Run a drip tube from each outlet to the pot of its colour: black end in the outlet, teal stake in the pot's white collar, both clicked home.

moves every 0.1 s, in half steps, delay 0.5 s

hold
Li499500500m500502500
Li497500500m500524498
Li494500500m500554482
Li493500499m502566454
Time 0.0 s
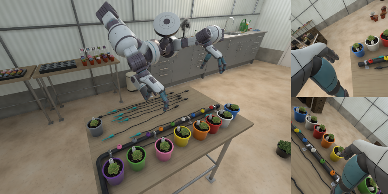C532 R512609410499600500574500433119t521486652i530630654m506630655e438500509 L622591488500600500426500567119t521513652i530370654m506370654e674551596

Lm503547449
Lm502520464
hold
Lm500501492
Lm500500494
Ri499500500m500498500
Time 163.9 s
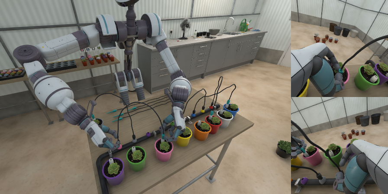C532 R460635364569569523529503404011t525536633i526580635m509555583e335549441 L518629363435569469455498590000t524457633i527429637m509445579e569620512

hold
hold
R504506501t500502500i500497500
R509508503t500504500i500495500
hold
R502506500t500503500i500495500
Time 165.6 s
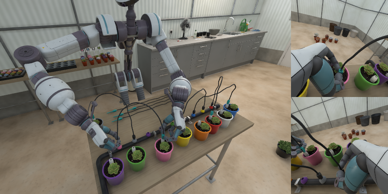C532 R460637365569569522529502404000t524542634i527568635m509555592e336550441 L518629363435569469455498590000t524457633i527429637m509445579e569620512

R498530500m500500496
Rm500500496
R496528501m500500496
R496514501m500500497
R494502499
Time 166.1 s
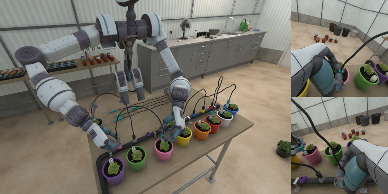C532 R461640365569569522529502404000t526544632i529563630m509554587e337552440 L518629363434569469456498590000t524457633i527429637m509445579e569620512

R494498499m500501498
hold
Rt503527483i504481489m500501499
Rt503528483i504480488
hold
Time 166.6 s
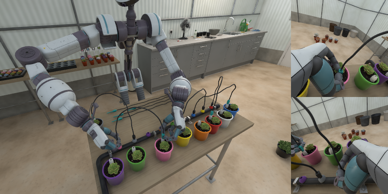C532 R461640365569569522529502404000t526544633i529563630m509554581e337551440 L518629363434569469455498590000t524457633i527429637m509445579e569620513

hold
hold
hold
Ri504479487
hold
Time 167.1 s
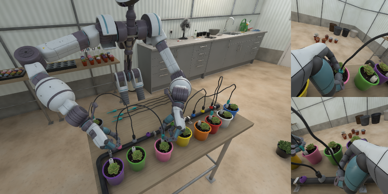C532 R460639365569569523529503404000t525544634i529563632m509555579e337550440 L518629362434569469456498590000t524457633i527429637m509445579e569620512

Rt503525484i504483489m500500501 Lt502486493i503515491
Rt501513492i501496497m500499506 L502502500t501500500i500501500
Rt499497498i498512502m500500507 Lt499501500i499499500
R498500498t499491501i497518504m500498510 L500498498t499501500
Rt499489501i497519504m499500509 Lt499501500i499499500
